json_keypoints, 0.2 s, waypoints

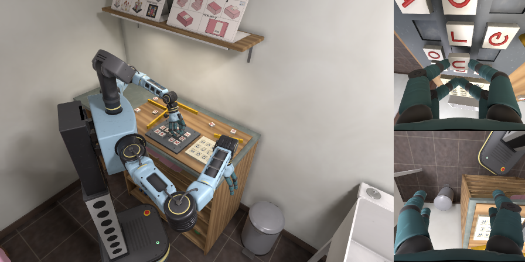R 392 -343 163, 0 0 -100, -50 86 0, 112, tips 19 -66 131, 19 66 131, -19 66 131, -19 -66 131. L 404 140 63, 8 -45 -89, 90 41 -13, 27, tips 19 21 130, 19 -22 131, -19 -6 126, -19 4 126. Base. Camera -15 -844 967, 37 68 -64, 90 -44 5
{"right": {"points": [392.6, -343.6, 283.1, 425.3, -400.3, 162.9, 359.1, -286.4, 163.3], "thumb": [18.6, -66.0, 131.1], "index": [18.6, 65.9, 131.1], "middle": [-18.6, 66.0, 131.1], "ring": [-18.6, -65.9, 131.1]}, "left": {"points": [394.6, 194.0, 169.7, 424.9, 149.7, 59.7, 382.5, 130.3, 65.9], "thumb": [18.6, 20.9, 130.2], "index": [18.6, -22.3, 131.1], "middle": [-18.6, -5.7, 126.4], "ring": [-18.6, 4.3, 126.3]}, "base": [0.0, 0.0, 0.000]}

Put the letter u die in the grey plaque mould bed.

{"right": {"points": [392.7, -343.5, 283.0, 425.4, -400.3, 162.8, 359.3, -286.4, 163.2], "thumb": [18.6, -65.8, 131.2], "index": [18.6, 65.7, 131.2], "middle": [-18.6, 65.7, 131.2], "ring": [-18.6, -65.7, 131.2]}, "left": {"points": [394.8, 194.4, 160.3, 418.5, 147.2, 51.3, 389.4, 134.0, 55.5], "thumb": [18.6, -4.2, 119.1], "index": [18.6, 17.7, 109.1], "middle": [-18.6, 16.4, 112.3], "ring": [-18.6, -17.6, 111.3]}, "base": [0.0, -0.1, 0.000]}
